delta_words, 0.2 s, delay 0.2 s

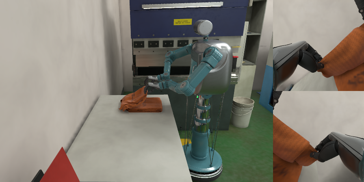R 72 631 1885, -64 77 3, -77 -64 3, 3, tips 24 29 125, 21 49 125, 4 44 124. L 63 630 1683, -64 77 3, 77 64 -3, 2, tips 12 -29 124, 21 -46 124, 4 -47 126. Base. Camera 811, -1 34 94, 100 3 0

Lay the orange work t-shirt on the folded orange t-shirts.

R right 31 down 24 near 1 close 3t495532487i497480489m501493495 L right 31 down 25 near 1 tipaway 0 close 2t506471489i498519490m501510494 B500500500
